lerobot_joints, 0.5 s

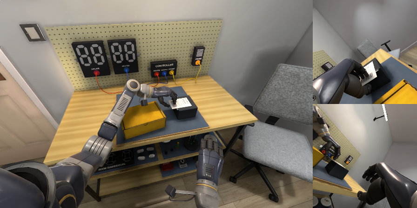R joints 52 40 -133 119 -67 -90 90, 431 -69 92, 85 -2 -53, 53 -1 85, 39, tips 15 20 125, 21 74 125, 4 74 125, -13 74 122, -28 76 109. L joints 23 53 -28 58 80 -69 -61, 661 111 93, 25 -43 -87, -44 75 -50, 22, tips 15 -28 124, 21 -64 126, 4 -66 125, -12 -67 121, -27 -69 109. Torso joints 492. Base. Head 17 41. Camera 114 25 562, 72 23 -65, 30 -95 0
{"right_j1.pos": 51.9, "right_j2.pos": 39.9, "right_j3.pos": -133.0, "right_j4.pos": 119.1, "right_j5.pos": -67.3, "right_j6.pos": -89.8, "right_j7.pos": 90.5, "right_grip.pos": 41, "right_thumb_x.pos": 14.7, "right_thumb_y.pos": 20.0, "right_thumb_z.pos": 124.7, "right_index_x.pos": 20.8, "right_index_y.pos": 73.8, "right_index_z.pos": 125.4, "right_middle_x.pos": 3.8, "right_middle_y.pos": 74.0, "right_middle_z.pos": 125.2, "right_ring_x.pos": -12.9, "right_ring_y.pos": 74.3, "right_ring_z.pos": 121.9, "right_little_x.pos": -27.7, "right_little_y.pos": 76.1, "right_little_z.pos": 109.0, "left_j1.pos": 23.1, "left_j2.pos": 53.0, "left_j3.pos": -28.5, "left_j4.pos": 57.9, "left_j5.pos": 80.0, "left_j6.pos": -68.8, "left_j7.pos": -60.6, "left_grip.pos": 23, "left_thumb_x.pos": 15.3, "left_thumb_y.pos": -28.2, "left_thumb_z.pos": 124.4, "left_index_x.pos": 21.0, "left_index_y.pos": -64.4, "left_index_z.pos": 125.7, "left_middle_x.pos": 3.9, "left_middle_y.pos": -66.0, "left_middle_z.pos": 125.0, "left_ring_x.pos": -12.2, "left_ring_y.pos": -67.1, "left_ring_z.pos": 121.3, "left_little_x.pos": -27.2, "left_little_y.pos": -68.9, "left_little_z.pos": 109.2, "t1.pos": 491.6, "forward.pos": 0.0, "left.pos": 0.0, "turn_left.pos": 0.0, "pan.pos": 17.3, "tilt.pos": 40.6}

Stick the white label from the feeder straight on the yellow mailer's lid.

{"right_j1.pos": 51.9, "right_j2.pos": 39.9, "right_j3.pos": -133.0, "right_j4.pos": 119.1, "right_j5.pos": -67.2, "right_j6.pos": -89.8, "right_j7.pos": 90.5, "right_grip.pos": 41, "right_thumb_x.pos": 14.9, "right_thumb_y.pos": 20.1, "right_thumb_z.pos": 124.8, "right_index_x.pos": 21.1, "right_index_y.pos": 73.6, "right_index_z.pos": 125.6, "right_middle_x.pos": 3.8, "right_middle_y.pos": 74.5, "right_middle_z.pos": 125.5, "right_ring_x.pos": -12.9, "right_ring_y.pos": 74.4, "right_ring_z.pos": 121.9, "right_little_x.pos": -27.1, "right_little_y.pos": 76.4, "right_little_z.pos": 109.0, "left_j1.pos": 22.8, "left_j2.pos": 53.4, "left_j3.pos": -28.5, "left_j4.pos": 57.6, "left_j5.pos": 79.9, "left_j6.pos": -68.5, "left_j7.pos": -60.5, "left_grip.pos": 0, "left_thumb_x.pos": 15.4, "left_thumb_y.pos": -35.7, "left_thumb_z.pos": 124.5, "left_index_x.pos": 21.1, "left_index_y.pos": -52.3, "left_index_z.pos": 124.9, "left_middle_x.pos": 4.0, "left_middle_y.pos": -58.4, "left_middle_z.pos": 125.0, "left_ring_x.pos": -12.2, "left_ring_y.pos": -59.5, "left_ring_z.pos": 121.3, "left_little_x.pos": -27.2, "left_little_y.pos": -59.3, "left_little_z.pos": 109.2, "t1.pos": 491.6, "forward.pos": 0.0, "left.pos": 0.1, "turn_left.pos": 0.0, "pan.pos": 17.3, "tilt.pos": 40.6}
